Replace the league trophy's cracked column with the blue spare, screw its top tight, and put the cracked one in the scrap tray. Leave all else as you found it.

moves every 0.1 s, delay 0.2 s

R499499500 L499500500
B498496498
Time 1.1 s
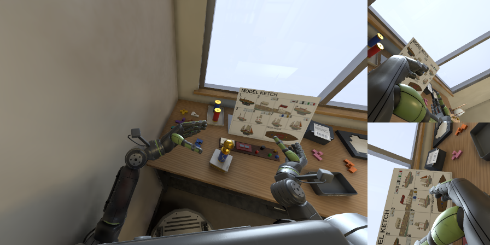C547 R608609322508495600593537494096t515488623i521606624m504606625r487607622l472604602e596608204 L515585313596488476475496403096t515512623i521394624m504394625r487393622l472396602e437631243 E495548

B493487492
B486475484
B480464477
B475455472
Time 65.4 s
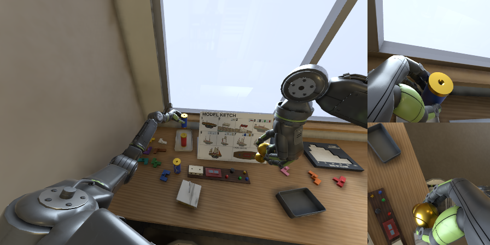C539 R565579314479588542541547421034t516522624i524571625m507570625r490543556l478542551e610535257 L501624415578562508510501400033t515478624i522429626m504430625r488437622l473434609e440610316 E527539

L511482452500502500500
L513489449500502500500
L515494449500503499500
L518496449t504478494
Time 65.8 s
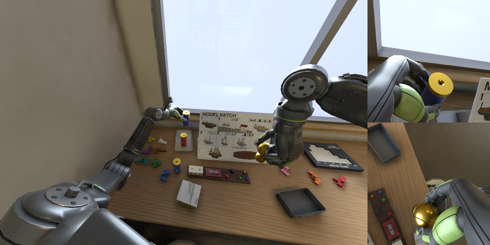C539 R565579314479588542541547421034t516522624i524571625m507570625r490543556l478542551e610535258 L504612397578562507508501400033t515478624i522430626m504431625r488437622l473434609e435616307 E527539

L521497449500503500500
L524497450500503500500
L526496453500503500500
L528496456
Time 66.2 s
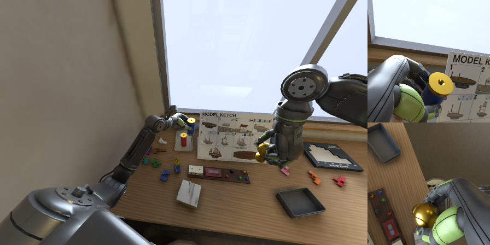C539 R565579314479588542541547421034t516522624i524571625m507570625r490543556l478542551e610535258 L512611375578562504505501400033t516478624i522430626m504431625r488437622l473434609e435623297 E527539

L526497461499502500500
L522498467
L516498476500502500500
L510498484
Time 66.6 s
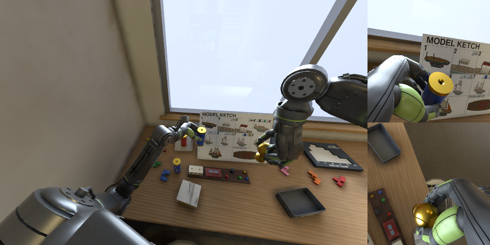C539 R565579314479588542541547421034t516522624i524571625m507570625r490543556l478542551e610535258 L523610357578562502502500400033t516478624i522429626m504431625r488437622l473434609e440627290 E527539

L505498492
hold
L500499499
hold
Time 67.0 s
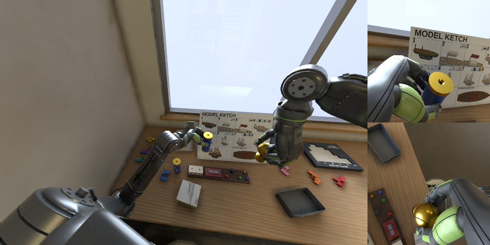C539 R565579314479588542541547421034t516522624i524571625m507570625r490543556l478542551e610535258 L527610351579562501501500400033t516478624i522429626m504431625r488437622l473434609e442628289 E527539

hold
hold
hold
L499499499
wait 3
L500499499 B499498504
B495493514
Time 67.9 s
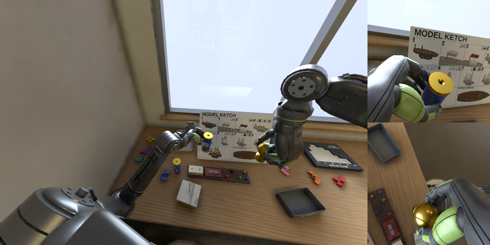C539 R565579314479588542541547421034t516522624i524571625m507570625r490543556l478542551e610535258 L527610351579562501501500400033t516478624i522429626m504431625r488437622l473434609e442628289 E527539

B489487528
B484480542
B480474553
B477469562
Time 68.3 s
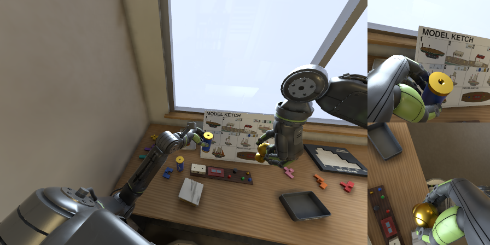C539 R565579313479589541541546421034t516522624i524571625m507570625r490543556l478542551e610535256 L527610350579562500501500400033t516478624i522429626m504431625r488437622l473434609e443628287 E527539

B475466568
B475466571
Lt502479495 B475466570
B476468566
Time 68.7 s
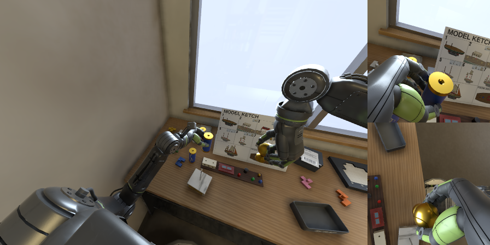C539 R565579314479588542540547422034t516522624i524571625m507570625r490543556l478542551e610535258 L527610351579562501501500400033t516478624i522429626m504431625r488437622l473434609e443628289 E527539

B479472558
B483477548
B487482536
B492489522
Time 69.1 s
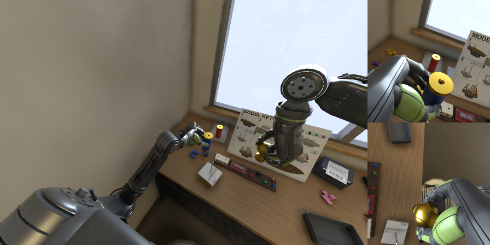C539 R565579315479588542541547422033t516522624i524571625m507570625r490543556l478542551e610535259 L527610352579562501501500400033t516478624i522430626m504431625r488437622l473434609e442628290 E527539

hold
hold
hold
hold
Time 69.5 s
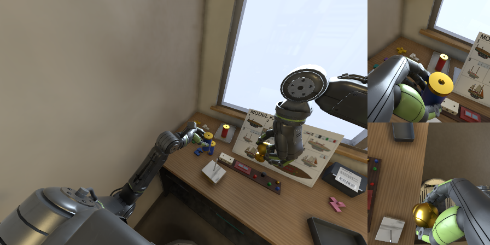C539 R565579315479588542540547421033t516522624i524571625m507570625r490543556l478542551e609535259 L527610352579562501501500400033t516478624i522430626m504431625r488437622l473434609e442628289 E527539

hold
hold
hold
hold
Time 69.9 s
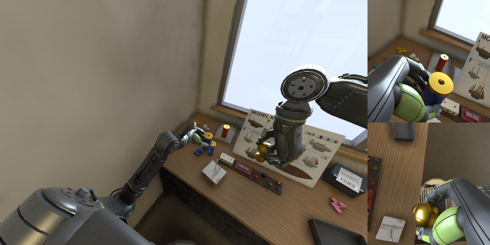C539 R565579314479588542541547421033t516522624i524571625m507570625r490543556l478542551e610535258 L527610351579562501501500400033t516478624i522430626m504431625r488437622l473434609e442628289 E527539

hold
hold
L501499498500502500500
L504499495500504500500
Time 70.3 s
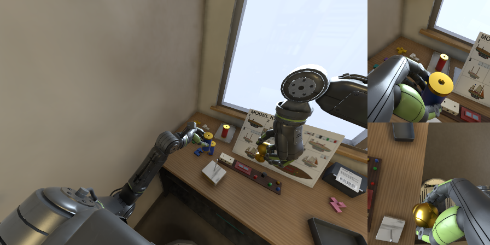C539 R565579314479588542541547421033t516522624i524571625m507570625r490543556l478542551e610535258 L527610351579562501501500400033t516478624i522430626m504431625r488437622l473434609e442628289 E527539

L508500493500508500500
L512502491500512500500
Rt502519495i498488497m499493498 L516504489500514500500
L520505487500513499500
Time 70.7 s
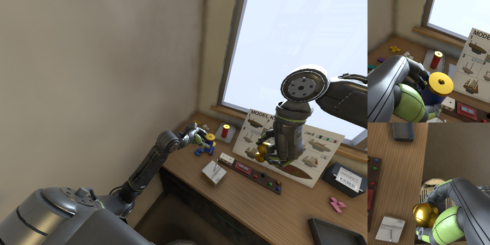C539 R565579314479588542541547421033t516522624i524571625m507570625r490543556l478542551e610535258 L530611348578562491489500401033t516478624i522430626m504431625r488437622l473434609e441627291 E527539

L521508488500511499500
L520509490500507500500
L515507493500503500500
L509504496500501500500
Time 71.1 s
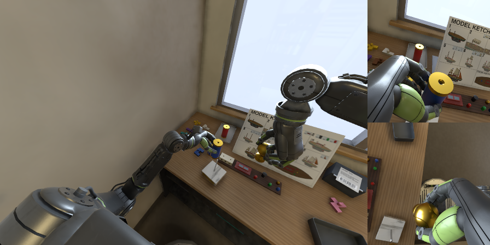C539 R565579314479588542541547421033t516522624i523571625m506570625r490543556l478542551e610535258 L539615343576562478473500404033t516478624i522430626m504431625r488437622l473434609e443627293 E527539

hold
L500499499
hold
hold
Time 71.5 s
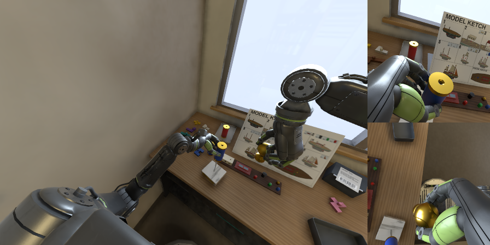C539 R565579314479588542541547421033t516522624i523571625m506570625r490543556l478542551e610535258 L541616342576562478472500404033t516478624i522430626m504431625r488437622l473434609e445627292 E527539

L499499499
L498501499500500499500
L498503499
L499504499501500499500
L500504499
L500504499500500500500
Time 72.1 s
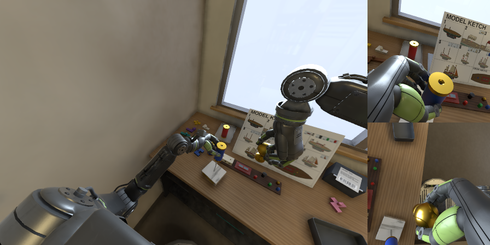C539 R565579314479588542541547421033t516522624i523571625m506570625r490543556l478542551e610535258 L541617342576561478472500404033t516478624i522430626m504431625r488437622l473434609e444628291 E527539

L499504499
L499504499
L500503499
hold
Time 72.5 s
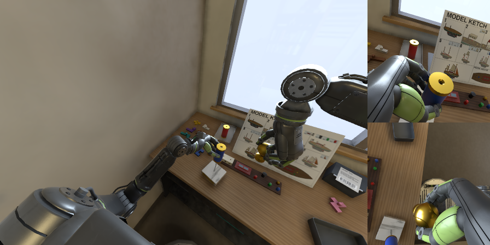C539 R565579314479588542541547421033t516522624i523571625m506570625r490543556l478542551e610535258 L541620342576561478472500404033t516478624i522430626m504431625r488437622l473434609e443628290 E527539

Rt501518496
hold
L499498499
L499501499
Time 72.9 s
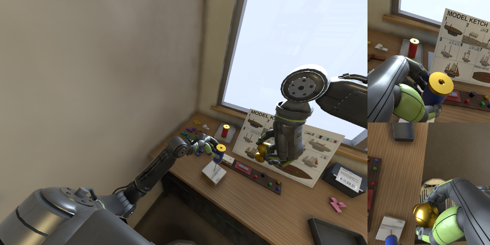C539 R565579314479588542541547421033t515522624i523571625m506570625r490543556l478542551e610535258 L541620342576561478472500404033t516478624i522430626m504431625r488437622l473434609e443628290 E527539

L499507499
R498501500 L500514499
R496506503 L500520499
R493515507 L500524499
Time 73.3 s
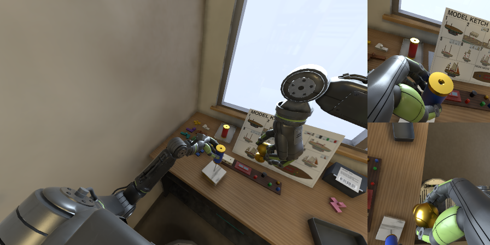C539 R565579314479588542541547421033t515522624i523571625m506570625r490543556l478542551e609535258 L541623342576561478472500404033t516478624i522430626m504431625r488437622l473434609e442629288 E527539

R488526513 L499526499
R484534517 L499525499
R482538519 L499525499
R481540520e481519521 L500523499
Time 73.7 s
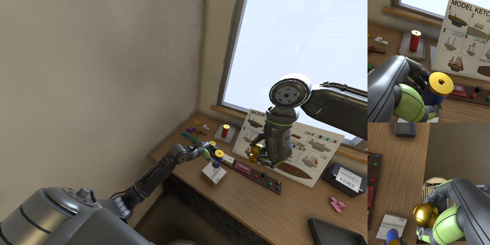C539 R561588319479588541540547421033t515522624i523571625m506570625r490543556l478542551e606541264 L541634342576561478472500404033t516478624i522430626m504431625r488437622l473434609e440630284 E527539

R481540520e479517520 L500519499
R481537521 L500513499
R479534522 L500508499
R480527522 L500503499
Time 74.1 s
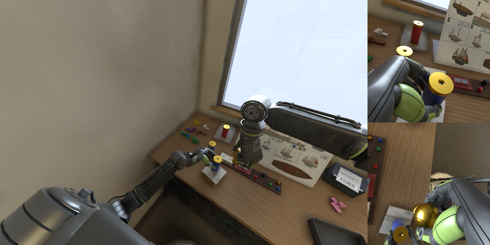C539 R553607329479589541540546421033t515522624i523571625m506570625r490543556l478542551e597550273 L541644342576561478472500404033t516478624i522430626m504431625r488437622l473434609e440630282 E527539

R482518520
R486510515 L500499499
R491505509
R496502504
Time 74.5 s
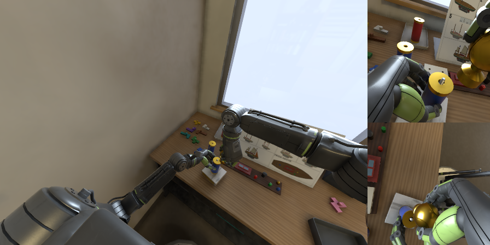C539 R544618339479589541540546421033t515522624i523571625m506570625r490543556l478542551e586556280 L541645342576561478472500404033t516478624i522430626m504431625r488437622l473434609e440630282 E527539

R499499500501500500500
hold
hold
R500499499
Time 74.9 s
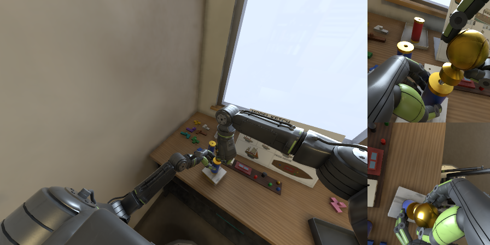C539 R543619341479588542540547421033t515522624i523571625m506570625r490543556l478542551e584556281 L541645342576561478472500404033t516478624i522430626m504431625r488437622l473434609e440630282 E527539

hold
hold
L500499499
L500501499
hold
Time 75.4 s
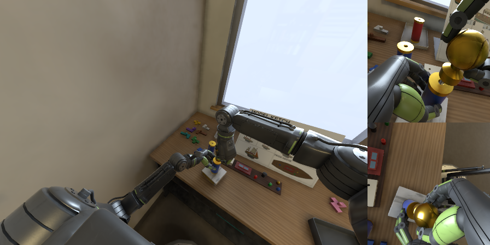C539 R543619341479588542540547421033t515522624i523571625m506570625r490543556l478542551e584556281 L541645342576561478472500404033t516478624i522430626m504431625r488437622l473434609e440630282 E527539

L500500499
Rt500519495i499488497m501494498
hold
hold
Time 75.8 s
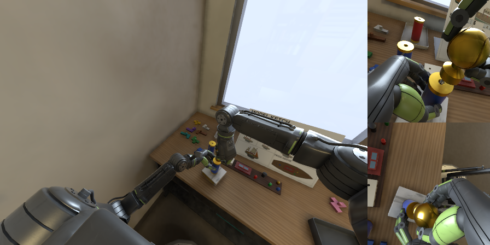C539 R543619341479588542540547421033t515522624i523571625m506570625r490543556l478542551e584556281 L541646342576560478472500404033t516478624i522430626m504431625r488437622l473434609e440630282 E527539

R500499499 L500500499
R499500500t503518496 L500501499
R499501501
R499501502 L500502499
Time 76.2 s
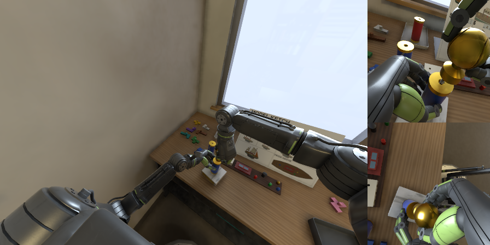C539 R542619341479588542540547421033t513522624i524571625m507570625r490543556l478542551e584557281 L541646342577560478472500404033t516478624i522430626m504431625r488437622l473434609e440630282 E527539

R499502502
R499503500
R500504499
R501504498
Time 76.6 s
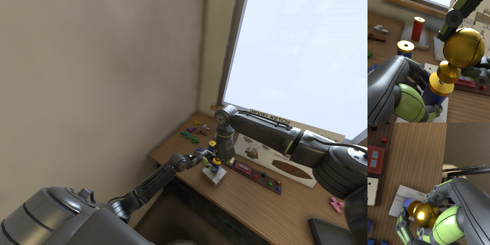C539 R542620342479588542540547421033t514522624i524571625m507570625r490543556l478542551e582557282 L541646343577560478472501404033t517479624i522430626m504432625r488437622l473434609e440630282 E527539

R501503499t504519496
R501503499 L500502498
R500504499 Lt500478495i498515496m500505499
R500504499
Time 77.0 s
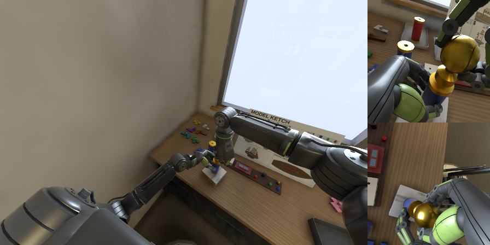C539 R542622342479588542540547421034t515522624i524571625m507570625r490543556l478542551e582559282 L541646343577560478472501404033t517479624i522430626m504432625r488437622l473434609e440630282 E527539

hold
R500499499
hold
R500499499
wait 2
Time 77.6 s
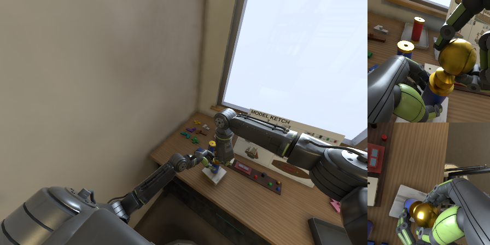C539 R542623342479588542540547421033t516522624i524571625m507570625r490543556l478542551e582559282 L541646343577560478472501404033t517478625i521430626m504431625r488437622l473434609e440630282 E527539

hold
R500499498500506500500 Lt499478494
R499499498500513500500
R498499499500522500500
R498499499500531500500
R497499499501543500500 L500503499
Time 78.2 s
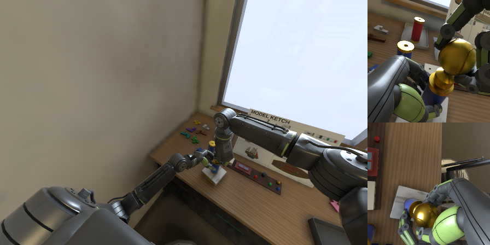C539 R542623342487588545524547415033t516522624i524571625m507570625r490543556l478542551e581560282 L541646342577560478472501404033t516478625i521430626m504431625r488437622l473434609e440630282 E527539

R496499500501552500500e493502503
R496499501500556500500e493502502 L500502499
R497499501500557500500e494502503
R497499501501557500500
